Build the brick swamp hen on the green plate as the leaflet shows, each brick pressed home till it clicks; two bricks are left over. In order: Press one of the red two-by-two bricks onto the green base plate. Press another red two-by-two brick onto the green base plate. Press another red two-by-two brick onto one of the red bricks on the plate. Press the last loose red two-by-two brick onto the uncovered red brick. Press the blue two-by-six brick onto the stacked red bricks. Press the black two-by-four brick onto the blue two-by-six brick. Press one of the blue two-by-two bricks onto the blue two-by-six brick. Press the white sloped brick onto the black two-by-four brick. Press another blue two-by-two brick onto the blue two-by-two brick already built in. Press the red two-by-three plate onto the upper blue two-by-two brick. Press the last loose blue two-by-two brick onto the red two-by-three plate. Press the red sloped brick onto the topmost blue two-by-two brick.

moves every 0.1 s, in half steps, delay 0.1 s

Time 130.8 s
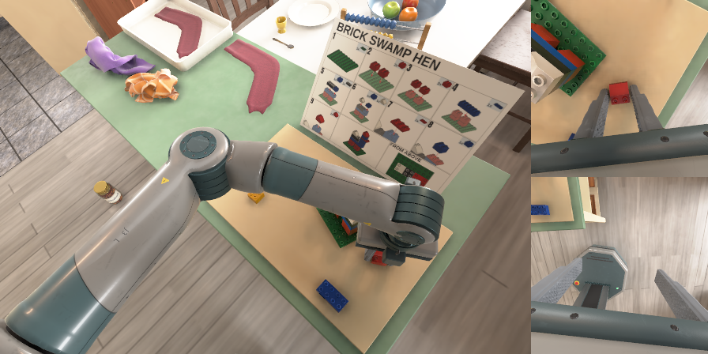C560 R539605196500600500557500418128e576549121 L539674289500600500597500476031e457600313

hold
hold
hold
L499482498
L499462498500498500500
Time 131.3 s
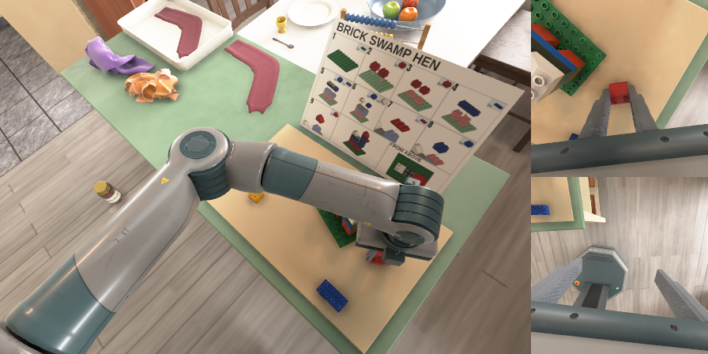C560 R539605196500600500557500418128e576549121 L539674289500600500597500476030e457600313

L500430500500490500500
L497406499500482500500
L497384502500474500500
L493376507500468500500
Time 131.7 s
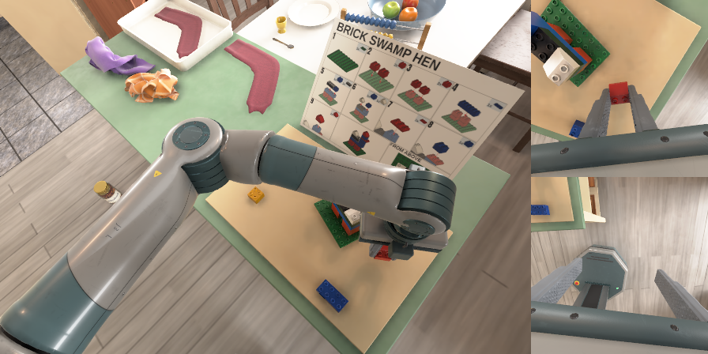C560 R539605196500600500557500418128e576549121 L539662290500600500599500483030e457595314

L483380525498464501500e488436510
L470394545498462501500e474442514
L454420574498462501500e453458523
L444444590500462500500e439474527
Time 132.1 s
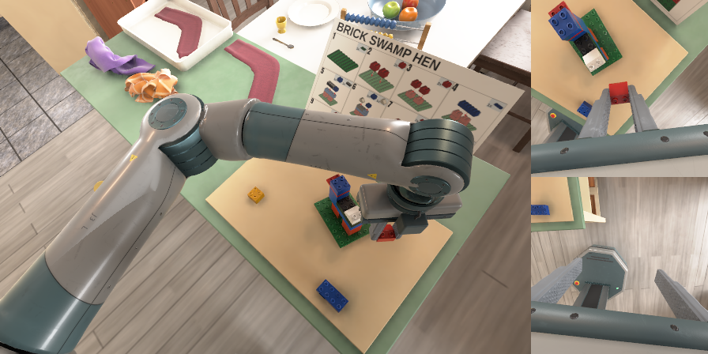C560 R539605196500600500557500418128e576549121 L536641295500600500600500505030e455584316

L437464602500462500500
L436476605501464502500
L443494593501468502500
L452512578501472502500
